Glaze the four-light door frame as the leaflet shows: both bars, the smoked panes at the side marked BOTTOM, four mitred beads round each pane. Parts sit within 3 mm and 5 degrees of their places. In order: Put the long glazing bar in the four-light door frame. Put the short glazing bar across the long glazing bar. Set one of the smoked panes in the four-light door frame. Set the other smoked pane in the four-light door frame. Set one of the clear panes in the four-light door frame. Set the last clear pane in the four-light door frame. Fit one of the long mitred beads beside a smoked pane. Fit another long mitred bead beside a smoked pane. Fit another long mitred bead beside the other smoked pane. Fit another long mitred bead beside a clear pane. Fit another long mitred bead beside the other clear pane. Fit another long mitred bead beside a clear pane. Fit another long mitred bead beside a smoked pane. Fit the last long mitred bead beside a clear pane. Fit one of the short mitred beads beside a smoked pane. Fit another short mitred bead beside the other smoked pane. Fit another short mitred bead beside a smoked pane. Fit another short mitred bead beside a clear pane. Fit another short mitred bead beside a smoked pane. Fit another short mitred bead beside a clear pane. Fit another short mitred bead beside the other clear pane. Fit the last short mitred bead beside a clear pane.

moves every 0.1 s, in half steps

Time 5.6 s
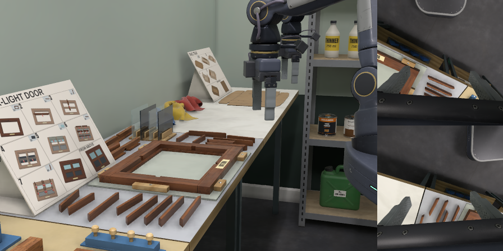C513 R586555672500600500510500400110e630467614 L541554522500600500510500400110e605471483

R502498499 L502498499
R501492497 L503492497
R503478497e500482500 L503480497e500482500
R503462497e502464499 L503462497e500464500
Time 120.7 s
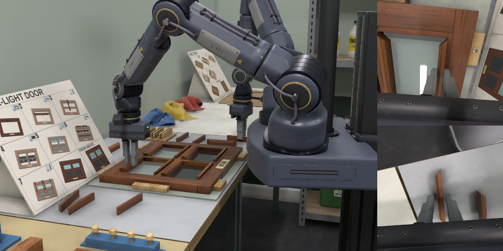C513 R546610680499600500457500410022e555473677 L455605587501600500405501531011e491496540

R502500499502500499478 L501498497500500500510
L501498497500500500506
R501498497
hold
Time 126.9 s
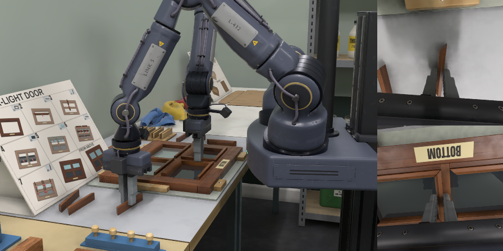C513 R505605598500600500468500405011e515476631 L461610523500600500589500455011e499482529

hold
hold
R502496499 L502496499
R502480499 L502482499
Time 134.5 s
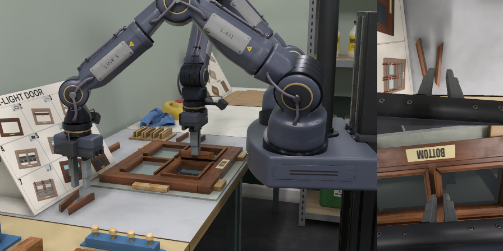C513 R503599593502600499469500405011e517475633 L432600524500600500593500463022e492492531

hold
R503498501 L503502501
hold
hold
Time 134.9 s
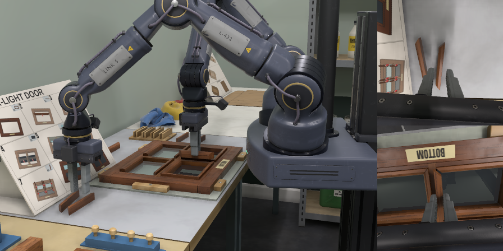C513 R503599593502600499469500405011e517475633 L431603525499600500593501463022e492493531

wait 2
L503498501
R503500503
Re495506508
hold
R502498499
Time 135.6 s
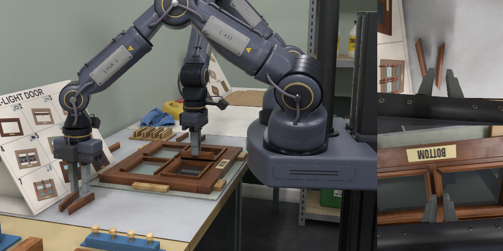C513 R503599593502600499469500405011e517475634 L431602525499600500593501463022e492493531

R502500499 L503500501
R502506499498500501500 L500512500
R504514499 L500526500
R503514497498500501500 L499534498
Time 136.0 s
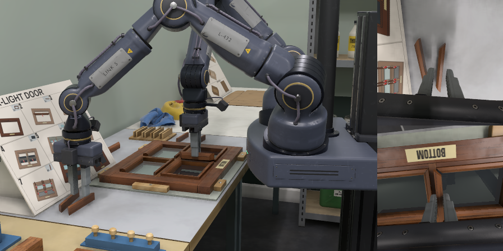C513 R503601593502600498469499405011e516476634 L431605525499600500593500463022e490495532

R502508495 L499530498
R500502496 L500518500
R500500496 L501506502500500500478
L503500501
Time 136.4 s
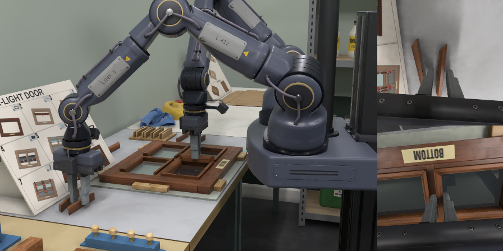C513 R503602592502600498469499405011e515477632 L431610525500600500593500463022e489498531

R502500499499500498500
R503502501499500496500
R503504501498500494500
R500504500
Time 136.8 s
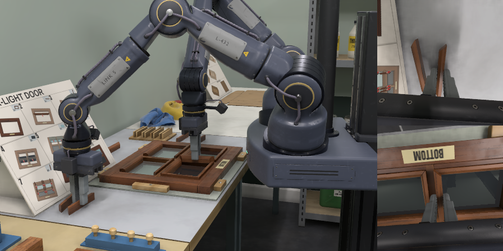C513 R503602592504600497469499405011e514478634 L431610524500600500593500463011e489498531

R498504501
R501506502500500504500
R503508501501500508500
R504510500503500507500
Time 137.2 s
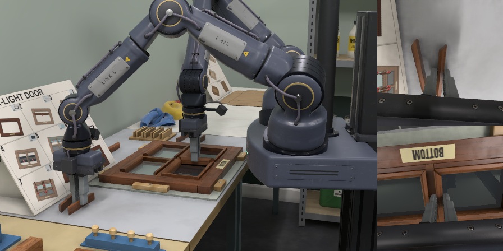C513 R503604592502600497469498405011e514478632 L431610525500600500593500463011e489498531

R504510500502500506500
R503506501501500504500
hold
hold
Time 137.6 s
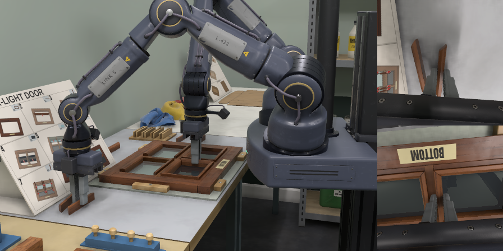C513 R503605592499600498469498405011e514477628 L431610524500600500593500463011e489498531

R503500501500500500510
R503500501500500500506
hold
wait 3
R502496499 L502494499
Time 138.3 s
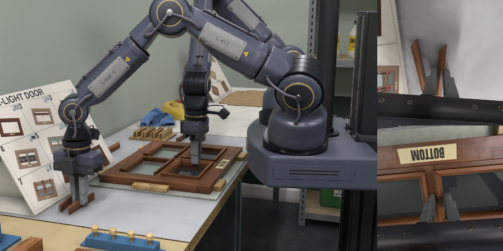C513 R503605592499600498469498405017e514478628 L431610524500600500593500463011e489498531

R502480499 L502480499
R502462506500502500505 L503460503
R503450531500506500500 L509430514500502500500
R504452562500514500500 L519416527500508500500
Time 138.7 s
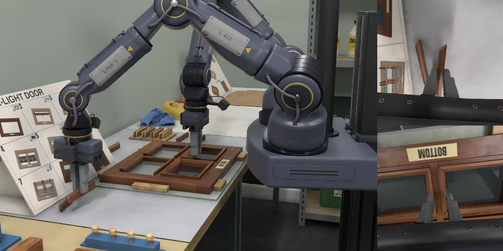C513 R503598596499600499466499406022e518474634 L432600526500600500592500462011e492493532

R505466592500534500500 L535434547500530500500
R506488607500556500500 L547472563499554498500
R505500609500568500500 L550496569501570497500
R505502603502570499500e537490546 L546502564501572497500
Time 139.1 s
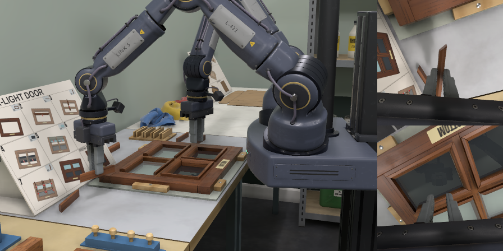C513 R504595617499600498433498426022e529469646 L441594538500600500571500429011e498484534

R505500599502572499500 L543502558502572499500
R507500598502572499500 L543500558502572499500
R505500599500572500500 L546500560501574497500
R503500599500572500500 L544500560499574498500
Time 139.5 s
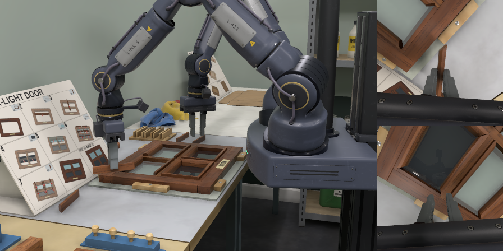C513 R505596637499600499405499469022e536467654 L449595550502600500526500403011e501481535

R506500600502572499500 L543500558499572498500
R505500599502572499500 L543500558502570499500
R506500600502570499500 L547504561502564499500
R505502603500566500500 L547506563502554499500
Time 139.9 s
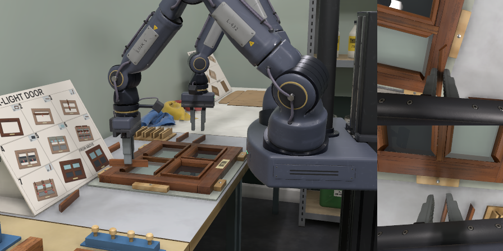C513 R506596658500600500402500519022e541467660 L458596563502600500478500402011e504479537

R506508602500552500500 L537514548499534498500
R505518592502534499500 L520522525
R504528561502516499500e487526533 L508518510
R501532525
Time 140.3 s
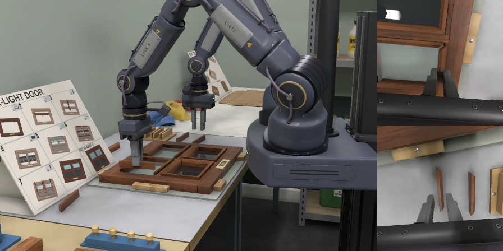C513 R506600674500600500408500540022e542471666 L462599569503600499469500405011e503480542

R501522504
hold
hold
R503498497
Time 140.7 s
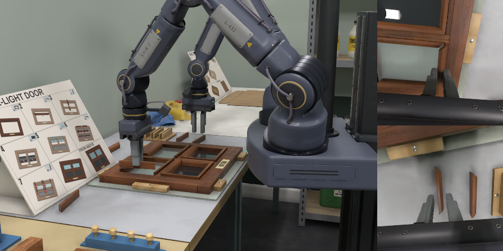C513 R506603675500600500408500540022e540473668 L462599569503600499469500405011e503480542

hold
hold
R501498497 L503498497
R500498496 L502498495
hold
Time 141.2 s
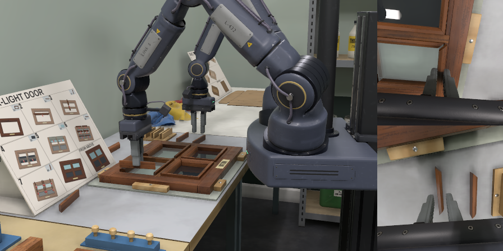C513 R506603674500600500408500540022e539473668 L462599568503600499469500405011e503480541

R503498497 L501500497
hold
hold
R502512499 L502506499
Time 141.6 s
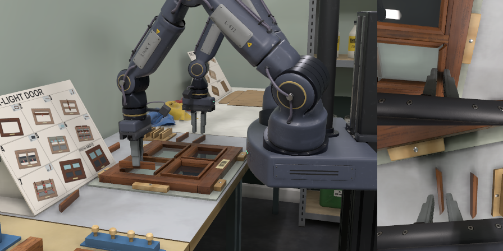C513 R506603674500600500408500540022e539473668 L462599568503600499469500405011e503480541

R502526499500502500500 L502514499
R502534499 L503514501503500501500
R500532500 L503508503
R501518497 L503502503
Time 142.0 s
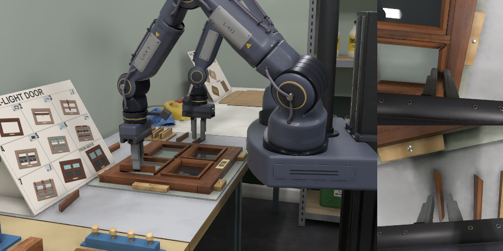C513 R506609674500600500408500540022e534477669 L462602569502600500469501405011e502482542

R501506497500500500478 L505502502
R501498497 L504500500499500498500
L504500499
L502502499499500496500
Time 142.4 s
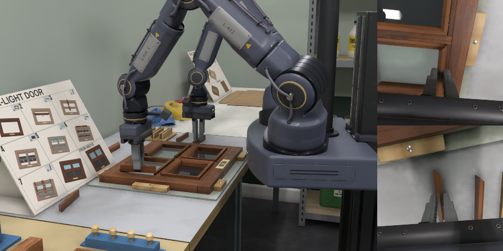C513 R506610674500600500409500540011e534478669 L463602569503600500469501405011e502482542

L502504499499500496500
L500504500
L499502498
L499504498501500504500
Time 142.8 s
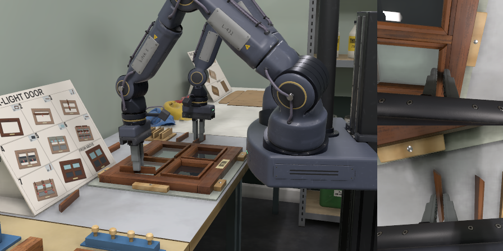C513 R506610674500600500408500540011e534478669 L462603569505600499469501405011e501483543

L501508497503500507500
L503510497503500507500
L503510497502500506500
hold
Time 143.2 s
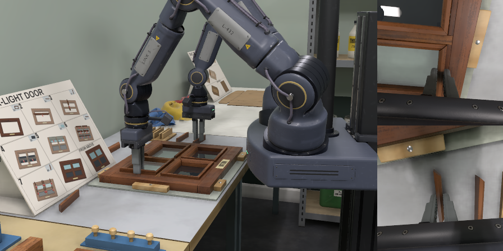C513 R506610674500600500408500540011e534478669 L462605569500600501469501405011e501483543

hold
hold
L501500497500500500510
L501500497500500500506
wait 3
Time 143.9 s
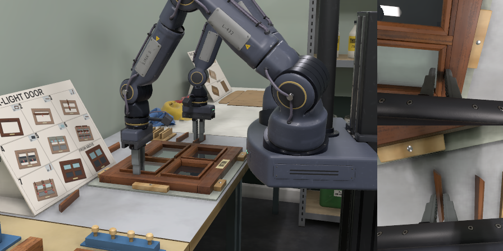C513 R506610674500600500408500540011e534478669 L462605569500600501469501405017e501483543

hold
R502496499 L501496497
R502482499 L501480497
R501464497 L499460496501500502505
R504434488 L483448478501506502500
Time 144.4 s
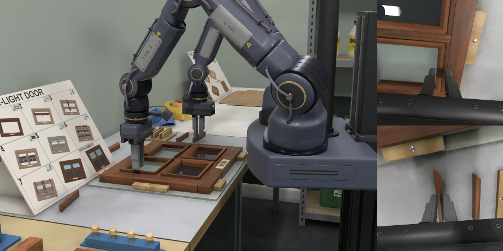C513 R506605674500600500408500540011e536475668 L462600569499600501469500405017e503481542

R507418478500496500500 L466452455500516500500
R510436458500474500500 L451470437500538500500
R513472444500450500500 L444490431500558500500
R514494441499436498500 L442500430500568500500e473524444
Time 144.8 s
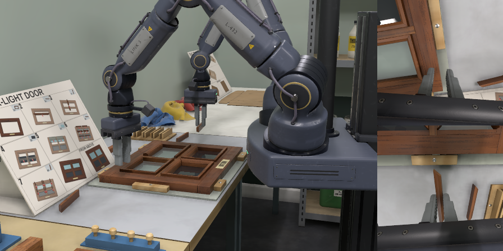C513 R508595665500600500402500518011e546467663 L451595556500600501442500419022e501480531

R512498446497432499500 L444500431500570500500e473526446
R513500450497430499500 L447500434500572500500
R514500452498432501500 L448500436498570501500
R513502450500432500500e498504501 L446502435498570501500
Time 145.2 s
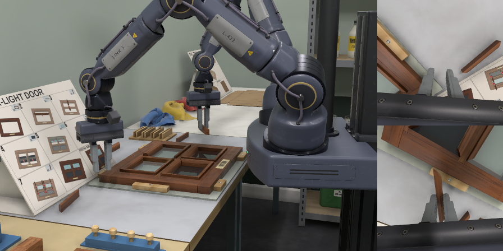C513 R510595657500600499403500476011e546467663 L441595545500600500413501451022e496486520

R513502448500430500500 L445500433501572502500
R513500450499432498500 L447500432501570502500
R513500450497430499500 L444502431501570502500
R514500452497432499500 L445510433500556500500
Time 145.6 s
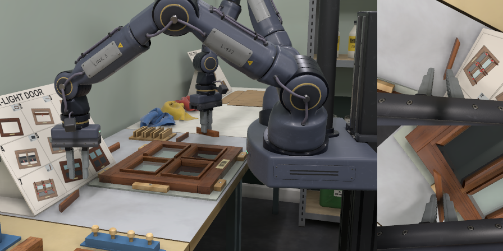C513 R513595645501600499431500428011e545467662 L428596529500600501400500505022e492494510

R511502451498432501500 L449520438500538500500
R514504446500436500500 L466528460499520503500
R514508441500444500500 L484534480
R513514455499466498500 L497522497
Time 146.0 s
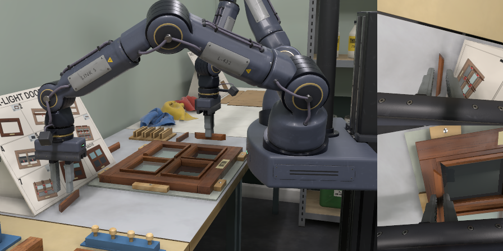C513 R515596634502600500467500406011e541468660 L422602522500600500402500517022e488503506

R509520473 L502508499
R505516490 L503498501500500500500
hold
hold
hold
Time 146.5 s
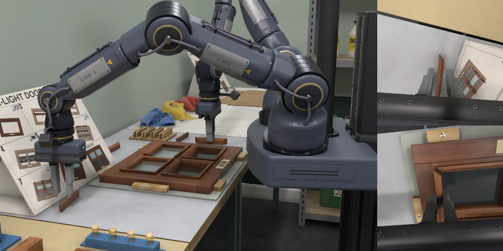C513 R515599632503600499469500405011e536469658 L422603522500600500402500517022e488504506

hold
hold
R503500501 L503498501
hold
R503500501
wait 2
R504508499 L500512500
R505514496498500501500 L500526500
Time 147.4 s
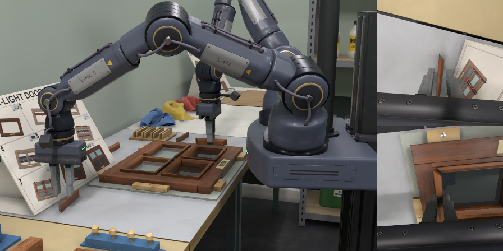C513 R516600632503600499469500405011e535470658 L422604522500600500402500517022e488504506

R502514495 L499534498
R500508496 L499532498
R503504497 L501518497
R503500497 L502506499500500500478
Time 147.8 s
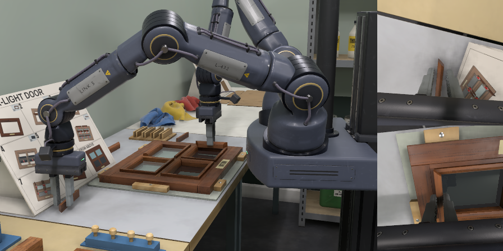C513 R516602631503600499469499405011e532471657 L421610522500600500402500517022e486509506

hold
R501500497
R502502499499500498500
R502504499499500496500
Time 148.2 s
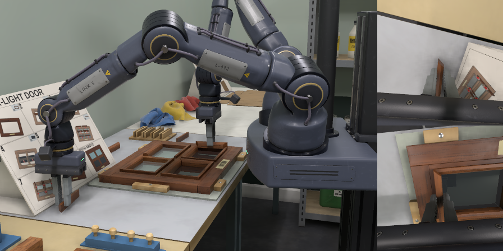C513 R516602631503600498469500405011e532471656 L421610522500600500402500517011e486509506

R500504500
R498504501
R499506503501500504500
R503510501503500507500
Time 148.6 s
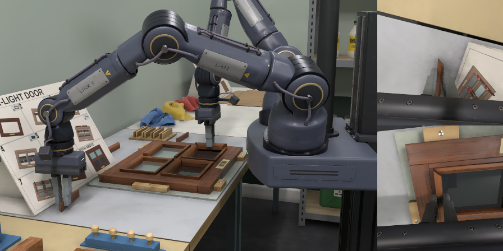C513 R515604631503600499469500405011e530472657 L421610522500600500402500517011e486509506

R504510500503500507500e484502480
R504510499502500506500e484504485
Re488504492
hold
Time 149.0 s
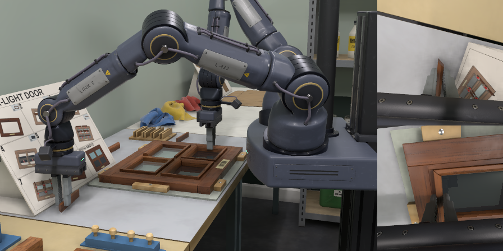C513 R515605631500600500469500405011e527472653 L421610522500600500402500517011e486509506

R503500501
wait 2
R502500499500500500510
R502500499500500500506
hold
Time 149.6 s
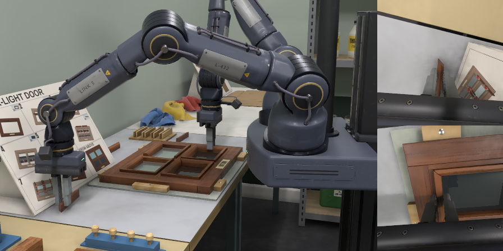C513 R516605631500600500469500405020e527472653 L421610522500600500402500517011e486509506

hold
R502496499 L503496501
R502480499 L502482499
R500462504500502500505 L503462501
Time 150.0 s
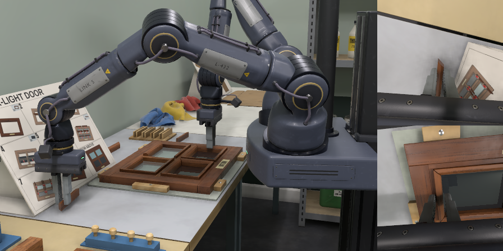C513 R515603631500600500469500405017e529472654 L421608522500600500401500517011e486508506

R492450524500508500500 L507432508
R481450546500516500500 L519416523500498500500
R475470563498536501500 L545436556500486500500
R470490569498556501500 L568470590500470500500
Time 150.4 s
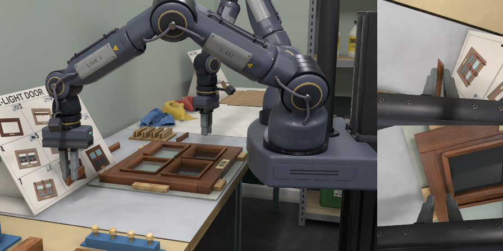C513 R511595641500600499452499412022e542467661 L427595529500600500401500511011e491497508

R469500570500566500500 L582494610499452498500
R471500564502568499500 L582498610499438498500
R473500564502570499500 L583500608499430498500
R473500564500570500500 L583500606499428498500
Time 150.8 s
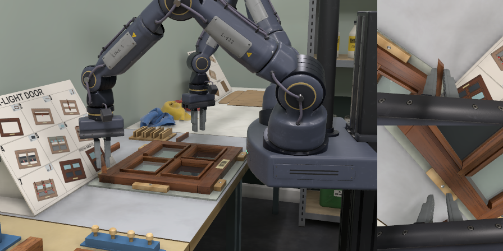C513 R505595654500600500416500445022e543468663 L444595552500600499405500468011e496487520

R473500564501570502500 L584500609499428498500
R473500564501568502500 L583500608499430498500
R472500562500568500500 L583500608499428498500
R472500562500568500500 L583500606500428500500
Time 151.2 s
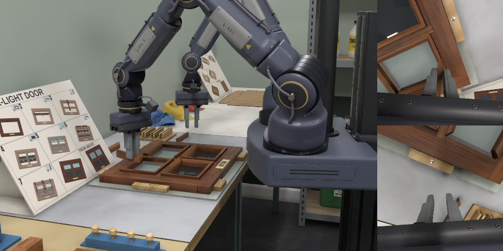C513 R500596666500600499401500485022e542470666 L458595571501600499428500431011e502481538

R471500564502568499500e486516514 L584500609500430500500
R472500566502566499500 L583500608499436498500
R470510567500554500500 L575502598499454498500
R471520564501538502500 L562506579500472500500
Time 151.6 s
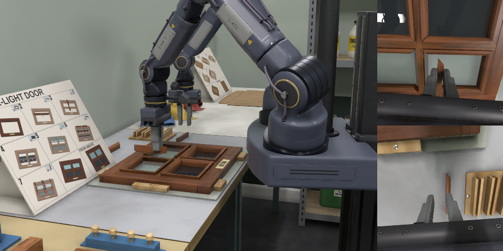C513 R493597681500600500405500533022e538474669 L476595595502600499465500406011e511479556

R480530544501520502500 L541516553500486500500
R492530518 L523520526
R498520501 L508516505
hold
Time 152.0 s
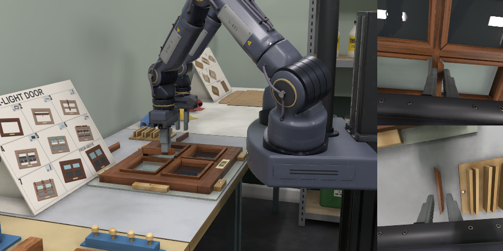C513 R491603686500600500407500538022e534479672 L480599600502600499469500405011e513481562

hold
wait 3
R502496495
L501498497
hold
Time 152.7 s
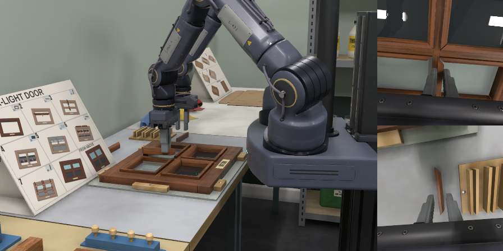C513 R491602685499600500407499538022e534479671 L480599600502600499469500405011e513481562

hold
R502512499 L501508497
R502526499500498500500 L499514498
R500534500 L499514498
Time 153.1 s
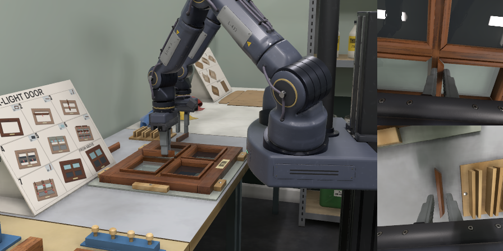C513 R491606685500600500407500537022e532481672 L480601600502600499469500405011e512482563

R499532498500498500500 L500508496
R501520497
R503506497502500499478 L502500493
hold
